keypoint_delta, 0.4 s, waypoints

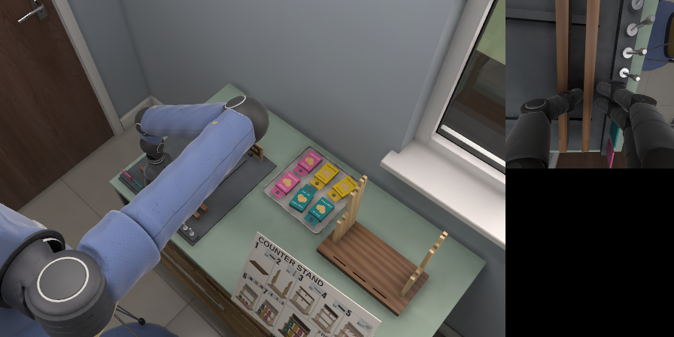R -388 1569 915, -4 100 -4, -68 -5 -73, 21, tips 0 -22 176, 15 21 178, -15 21 178. Base. Camera 1620, -4 85 53, 100 4 0

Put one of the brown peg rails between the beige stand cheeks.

R497504498501499497508500505t500503500i500496500m500495500 B500500500
